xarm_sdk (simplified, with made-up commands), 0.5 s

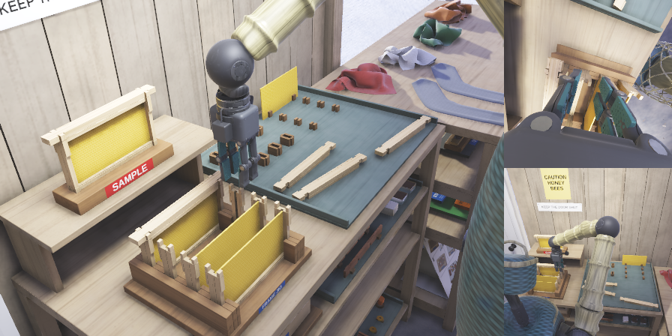R 640 59 1050, 0 0 -100, -100 -1 0, 34. Base. Camera 83 707 1614, 53 -65 -55, -80 -60 -5
arm.set_servo_cartesian([639.9, 59.3, 1050.2, 179.8, -0.1, -89.5])
arm.set_gripper_position(258)
base.move(0.0, 0.0, 0.0)

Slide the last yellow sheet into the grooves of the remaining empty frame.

arm.set_servo_cartesian([699.1, -56.2, 1055.4, 179.8, -0.3, -89.5])
base.move(-0.1, 0.0, 0.0)
